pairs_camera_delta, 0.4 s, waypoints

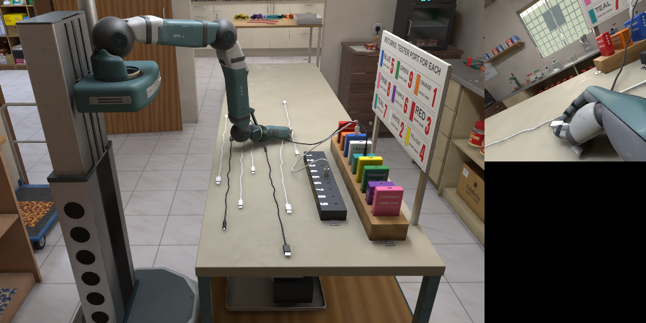R 171 -123 1629, 33 -8 94, 94 14 -32, 2, tips 17 35 123, 16 59 124, 7 44 66. Base. Camera 639, -1 -89 -45

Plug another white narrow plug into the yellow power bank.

position x=+0 y=+0 z=+0 rotation rx=-0.9 ry=-0.3 rz=+0.7 grip=-2 thumb thumb_x=+0 thumb_y=+13 thumb_z=-4 index index_x=+2 index_y=-13 index_z=-4 middle middle_x=+0 middle_y=+0 middle_z=-2 | base forward=+0 left=+0 turn_left=+0.0
